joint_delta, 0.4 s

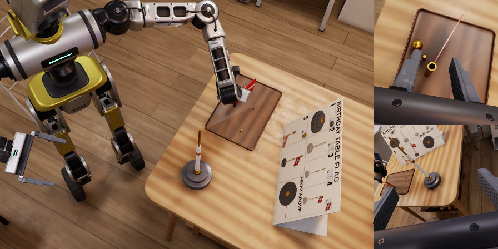R joints 29 74 -17 136 -87 43 15, 400 -146 408, 52 75 -40, 70 -65 -30, 110. L joints 65 73 -94 87 -122 97 144, 316 568 131, -39 56 -73, 83 56 -1, 40. Torso joints 460. Camera 982 -79 1434, -42 26 -87, 51 86 1

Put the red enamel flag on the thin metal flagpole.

L451461487447492441519491
